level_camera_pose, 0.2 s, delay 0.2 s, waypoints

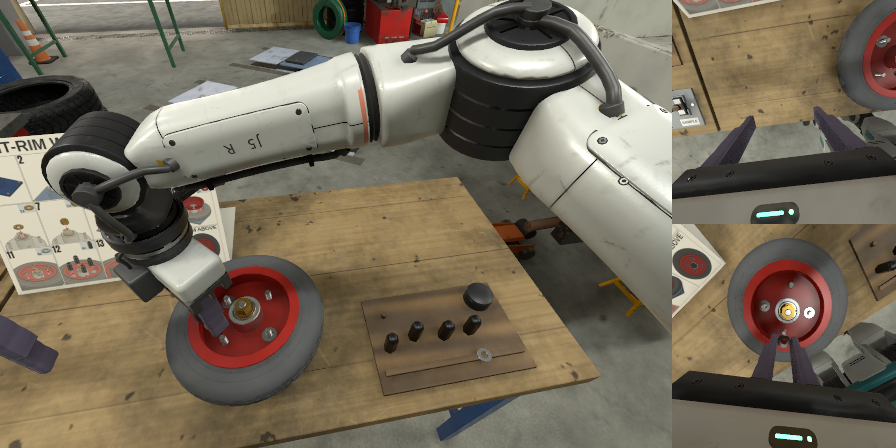R -176 393 193, 0 100 0, 81 0 -58, 23. L -398 361 116, 0 100 0, 98 0 17, 104. Base. Camera 1363, 0 72 69, 100 0 0
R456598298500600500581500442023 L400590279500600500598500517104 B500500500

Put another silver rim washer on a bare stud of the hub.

R456607298500600500581500442012 L400590279500600500599500517104
